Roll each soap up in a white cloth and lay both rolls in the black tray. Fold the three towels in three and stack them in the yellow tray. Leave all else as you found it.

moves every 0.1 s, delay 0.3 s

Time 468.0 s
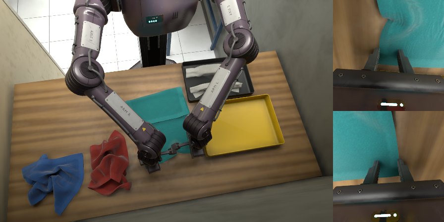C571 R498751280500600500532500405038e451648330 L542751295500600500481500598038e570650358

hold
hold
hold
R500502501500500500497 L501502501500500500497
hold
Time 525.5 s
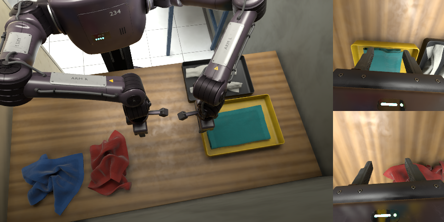C571 R486718310501600500515500401069e419623312 L543718313501600501486499599062e571628381

hold
hold
hold
hold
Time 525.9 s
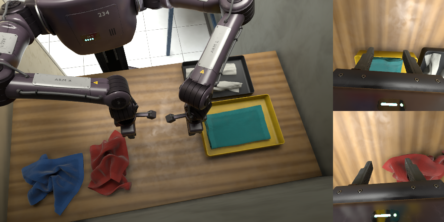C571 R479718309500600500513500401069e409623311 L537718312501600501487499599062e562628378

hold
hold
hold
hold
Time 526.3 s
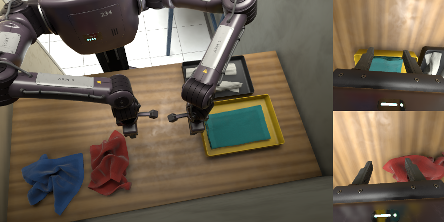C571 R479718309500600500513500401069e409623311 L537718312500600501487500599062e562628378

hold
R498499498500498500495 L494499501500501500495
R497500494499496500500 L488500501500503500500
R495500488499492500500 L479501501500505500500
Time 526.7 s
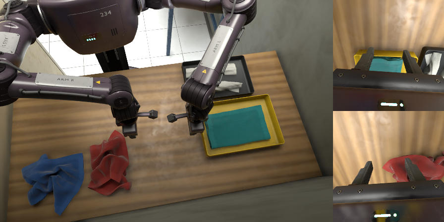C571 R479718309500600500513500401069e409623311 L537718312500600501487499599062e562628378

R494501483498489500500 L471501501500507500500
R493501478498486500495 L465501502500509500495
R493501475497484500500 L461502502500510500500
R492501474497483501495 L459502502499510500495
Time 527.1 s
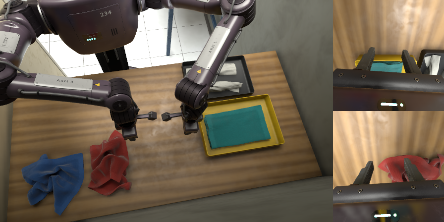C571 R478718304500600499525499403064e408622312 L529719312500600501494499600057e560628375

R493501474497483501500 L458502502500510500500e484497481
R493501475497484501495 L459502502500510500495e481497480
R492502475497484501500 L459502502500510500500e481499480
R492502475498483501495 L459504501500510501495e480501480
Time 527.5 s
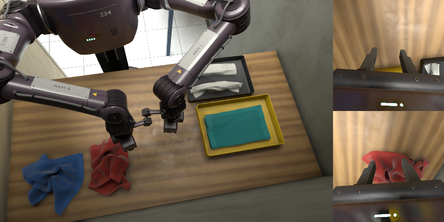C571 R475719292499600495549496413056e408621312 L512720313500600500510500600048e555627368

R492502476498483502500 L460505500499511501500
R492504477497484502495 L460507499500511500496
R492504478497484502500e502508497 L460508497500510500500
R490505479498483503500e501513494 L460510496500510500500
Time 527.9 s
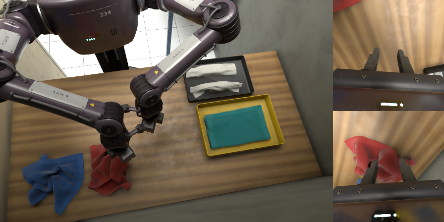C571 R472720281499600492569495428046e408620312 L494722313500600500526500597038e546627360

R489506480498483503500e501513494 L461512496500511500500
R490507480498484503500e501513495 L461512495499511500500
R491506480498484503500e502514495 L462512496499510500500
R492505483499485503500e502513496 L466510496500509501500
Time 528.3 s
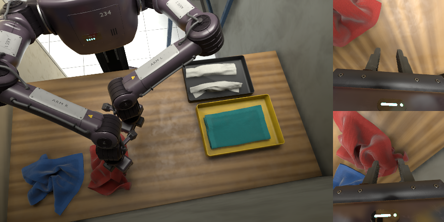C571 R468723271497599488586496448041e408624311 L476727312500600500541500591034e532629351

R493504486499488503500e502512497 L472508497500508501500
R495503490499492502500 L480506498500505500500
R498501495499495501500 L488503499499503500500
R499500499499497501500 L495501501
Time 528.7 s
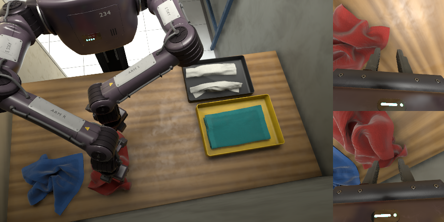C571 R464726262496599486595500469041e407629309 L461731310500600500554500584034e519633345

hold
hold
hold
hold
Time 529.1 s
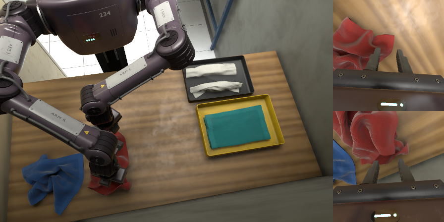C571 R463726261495599485596501474041e408629309 L457733309500600500556500583034e516633344

hold
R501499501 L501499501
L502499501
hold
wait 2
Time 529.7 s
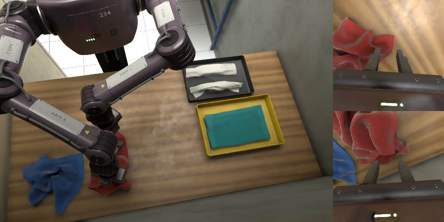C571 R463726260495599484596501473041e408629309 L458733309500600500556500583034e517633344

R500501503500500500519 L500502501
R500503504 L500505500
R500506505500501499500 L499509500
R500508507 L499512500501500500500
R499510509500502500500 L498515500
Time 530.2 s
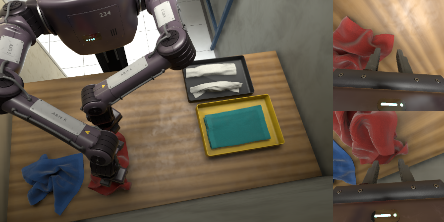C571 R463727261495599485596501473041e408629309 L458733309500600499556500583034e516634344

R499512509 L498517499
R500511509499501500500 L499517499
R500509508 L500514499
R500506506500501500500 L500510500500499500500
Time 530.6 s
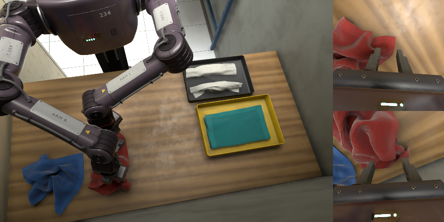C571 R463731264495599485596500471060e407632308 L457739309500600501556499583034e514638343

R500504504 L500505501
R500501503 L500502501
hold
hold
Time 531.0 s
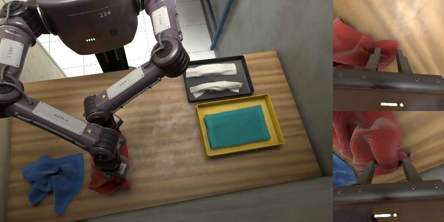C571 R463735266495599485595500470060e407633307 L457745308500600501555499583034e513642342

hold
R500501501 L500500502
R500503501 L499501503
R499505500 L497504503
R499507500 L496505504
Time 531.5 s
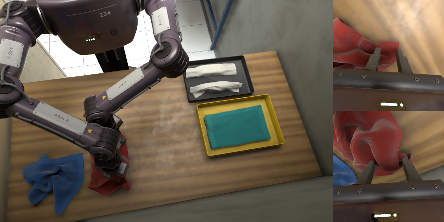C571 R463735266495599485595500470060e406633307 L457746308500600501555499583034e513642342

R499509499 L496506504
R500509499 L497506504
R500509500e500512498 L499506502
R500508501e498515497 L501504501
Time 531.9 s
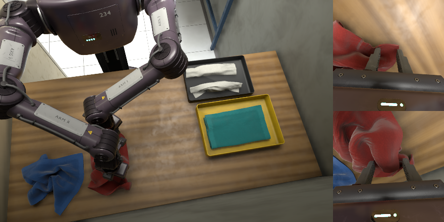C571 R463738266495599485595500470060e407635307 L455747309500600501555499583034e512643342

R499507500e501512498 L502503500
R500505501e504505500 L503502499
R500503501 L503501500
R500501501
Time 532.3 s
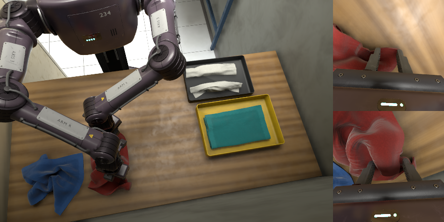C571 R462742265495599485595500470060e406639306 L455750309500600501555499583034e511645341

L502499501
hold
hold
hold
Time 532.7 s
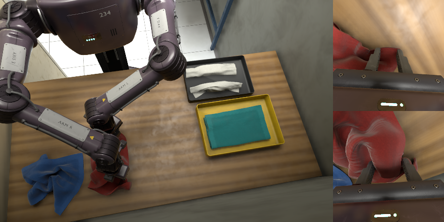C571 R462744265495599485595500470060e407640306 L456751309500600501555499583034e511645341

R500500502500500500497
hold
R500499501
hold
hold
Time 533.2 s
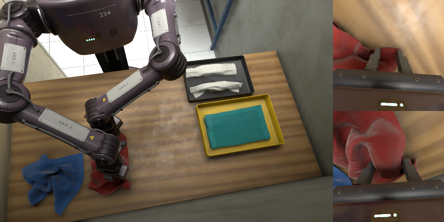C571 R462744265495599485595500470060e407640306 L456751308500600501555499583034e512645341

R501499501500500500497
hold
R500499502499500500497
hold
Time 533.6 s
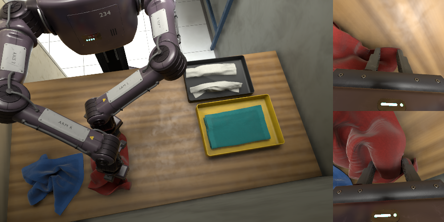C571 R462744265495599485595500470054e407640306 L456751308500600501555499583034e512645341

R500499501500500500497
hold
R500500502500500500497
hold
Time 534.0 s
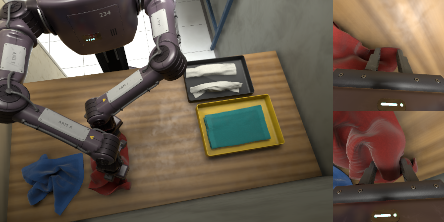C571 R462744265495599484595500470048e407640306 L456751308500600501555499583034e512645341

R500499501500500500497
hold
R500499501500500500497
hold
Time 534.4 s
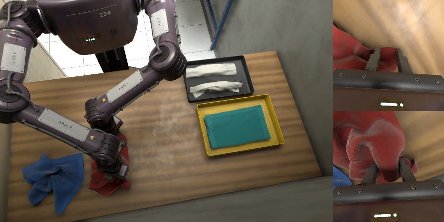C571 R462744265495599484595500470042e407640306 L456751308500600501555499583034e512645341

R500499501500500500497
hold
R500499502500500500497
hold
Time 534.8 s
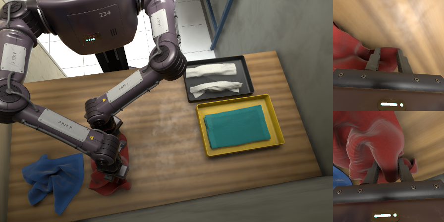C571 R462744265495599485595500470036e407640306 L456751308500600501555499583034e512645341

R501499501499500500497
hold
R500499502500500500497
hold
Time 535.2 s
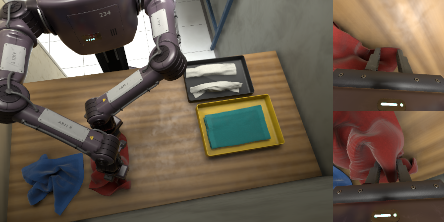C571 R462744265495599484595500470030e407640306 L456751308500600501555499583034e512645341

R500499501500500500497
hold
R500499501500500500497
hold
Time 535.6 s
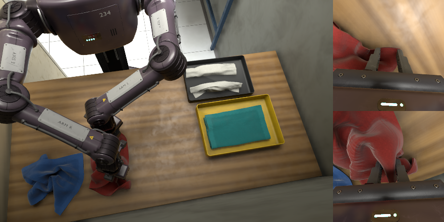C571 R462744265496599484595500470024e407640306 L456751308500600501555499583034e512645341

R500499501500500500497
hold
R500500502500500500497
hold
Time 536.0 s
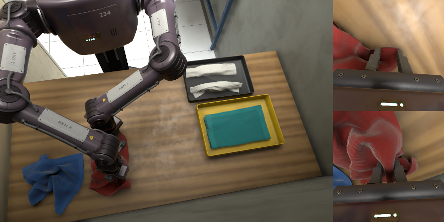C571 R462744265496599485595500470019e407640306 L456751308500600501555499583034e512645341

R500499501500500500497
hold
R500499501499500500497
hold
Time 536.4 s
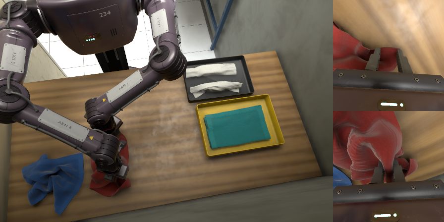C571 R462744265496599485595500470016e407640306 L456751308500600501555499583034e512645341

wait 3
L500500501
L500501501
hold
L500501501
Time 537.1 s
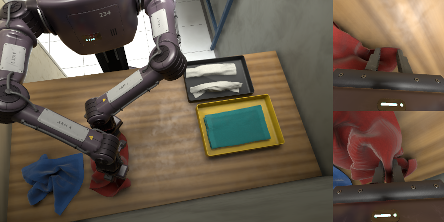C571 R462744265496599484595499470015e406640306 L456751308500600501555499583034e512645341

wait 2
L500500501500500500497
L500501501
hold
L500502501
hold
L501501502500500500497
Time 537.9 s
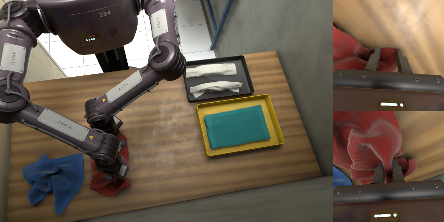C571 R462744265496599484595499470015e406640306 L456751308500600501555499583034e511645341

hold
L501502502500500500497
L501501502
L501501502500500500497
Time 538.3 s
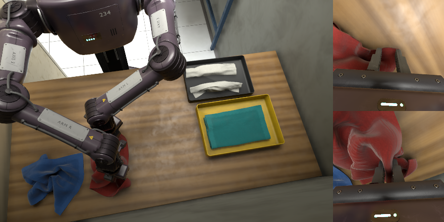C571 R462744265496599484595499470015e406640306 L456751308500600500555500583029e511645341

hold
L501502502500500500497
hold
L501501502501500500497
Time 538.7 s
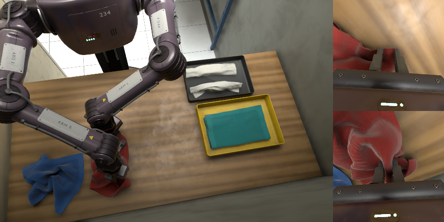C571 R462744265496599484595499470015e406640306 L456751308500600500555500583023e511645341

hold
L501502502500500500497
hold
L501501502500500500497
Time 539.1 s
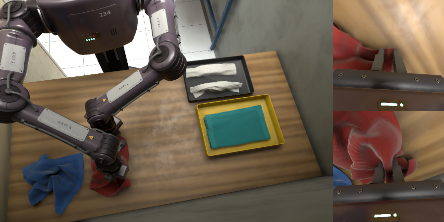C571 R462744265496599484595499470015e406640306 L456751308500600500555500583018e511646341

L501502502
L501502502501500500497
hold
L501502502500500500497
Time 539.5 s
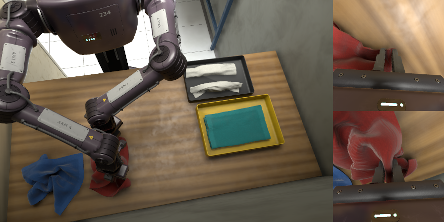C571 R462744265496599484595499470015e406640306 L456751308500600500555500583013e512646341

hold
L501502502500500500497
hold
hold
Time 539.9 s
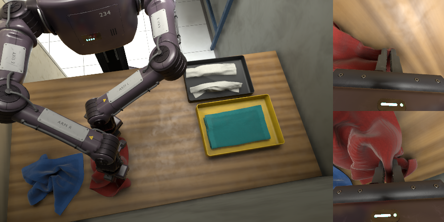C571 R462744265496599484595499470015e406640306 L456751308500600500555500583007e512646341

hold
hold
L501503502501500499507
L501502502
L501502502500500500500
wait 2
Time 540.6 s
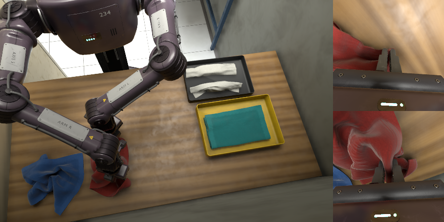C571 R462744265496599484595499470015e406640306 L456751308500600501555499583005e511646341

L501502502500500500507
hold
hold
hold
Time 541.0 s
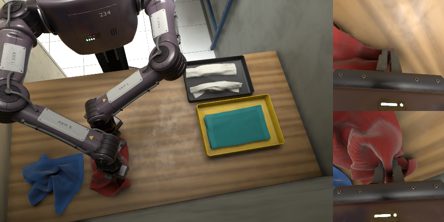C571 R462744265496599484595499470015e406640306 L456751308500600500555500583005e512646341

hold
R501499501500500500493 L501502502500500500490
R501499501500500500493
R500499502500500500493
hold
R500499501500500500494
R500500501500500500494
R500500501500500500494
hold
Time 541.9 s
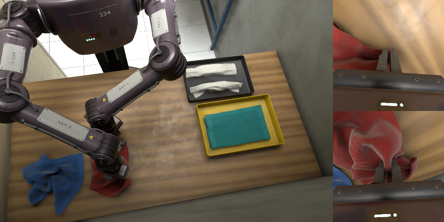C571 R462744265496599484595499470011e406640306 L456751308500600500555500583004e512646341

hold
R500497501 L502500503
R500495501 L502497503
R501491501 L503491503
R500487501 L503485503
